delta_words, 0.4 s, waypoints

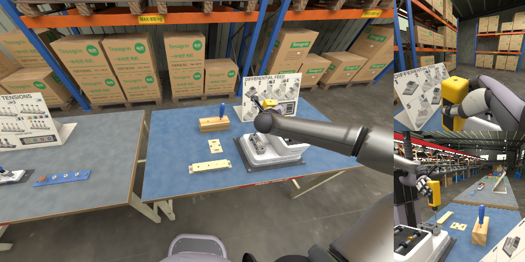R 315 370 467, 2 61 79, 96 -23 15, 36, tips 19 14 107, 19 65 107, 2 60 107, -11 56 104. Base. Camera 654, 0 74 68, 100 0 0

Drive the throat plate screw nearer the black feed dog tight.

R down 5 tipaway 0 close 15t497534491i499490499m501486495r501490496 B500500500
